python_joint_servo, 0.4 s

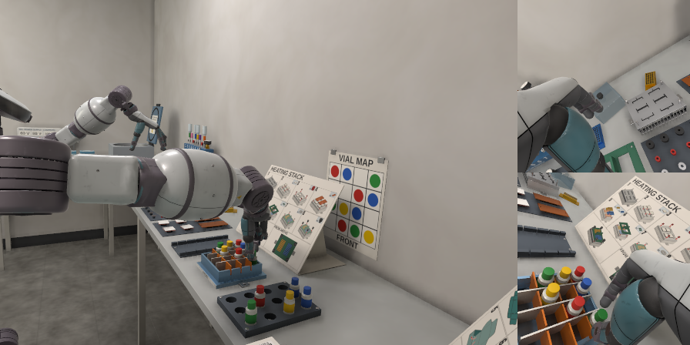R joints -12 111 40 88 132 -46 -41, 783 -492 80, 6 9 -99, 77 63 10, 14, tips 21 34 153, 23 81 155, 9 55 82. L joints 125 62 -53 110 75 -97 41, 716 339 287, 0 0 -100, -100 0 0, 119, tips 22 14 152, 30 -130 154, 6 -130 154. Torso joints 283. Base. Camera 268 -1270 458, 55 82 -16, 84 -55 5
right.servo_j([-0.207, 1.933, 0.701, 1.530, 2.310, -0.808, -0.711])
right.gripper.move(0.014)
right.move_thumb(0.021, 0.034, 0.153)
right.move_index(0.023, 0.081, 0.155)
right.move_middle(0.009, 0.055, 0.082)
left.servo_j([2.187, 1.088, -0.933, 1.916, 1.311, -1.701, 0.716])
left.gripper.move(0.119)
left.move_thumb(0.022, 0.014, 0.152)
left.move_index(0.030, -0.130, 0.154)
left.move_middle(0.006, -0.130, 0.154)
torso.move(0.283)
base.move(0.000, 0.000, 0.000)

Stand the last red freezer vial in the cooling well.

right.servo_j([-0.175, 1.925, 0.704, 1.521, 2.306, -0.848, -0.705])
right.gripper.move(0.013)
right.move_index(0.023, 0.082, 0.155)
right.move_middle(0.009, 0.055, 0.089)
